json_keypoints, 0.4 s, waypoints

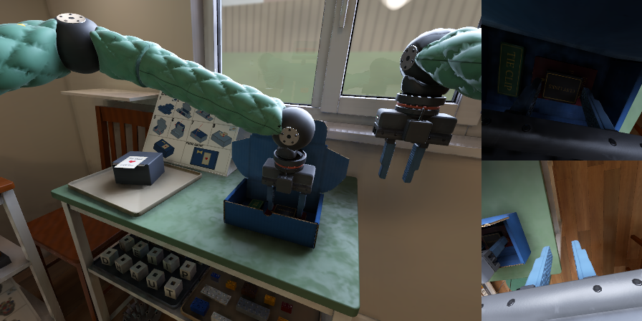R 820 -452 932, 0 2 -100, 18 -98 -1, 32. L 780 -249 801, 13 3 -99, 15 -99 -1, 61. Base. Camera 306 -401 1121, 80 48 -37, 52 -85 2
{"right": {"points": [819.6, -453.5, 1052.5, 815.4, -426.2, 932.9, 824.8, -476.9, 932.1]}, "left": {"points": [764.1, -251.9, 920.1, 786.1, -288.5, 800.9, 773.6, -208.6, 801.5]}, "base": [0.0, 0.0, 0.000]}

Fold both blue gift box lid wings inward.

{"right": {"points": [820.2, -447.7, 1063.7, 814.8, -416.1, 945.8, 834.6, -457.1, 942.7]}, "left": {"points": [752.1, -240.4, 989.1, 773.3, -263.5, 871.0, 769.0, -217.8, 870.2]}, "base": [0.1, 0.1, 0.000]}
